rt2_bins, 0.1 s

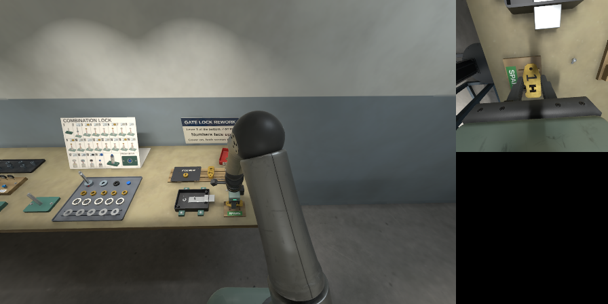R 478 131 32, 0 0 -100, 100 4 0, 35. Camera 17 151 750, 76 1 -65, 1 -100 0

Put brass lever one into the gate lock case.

0 128 128 132 128 128 128 197
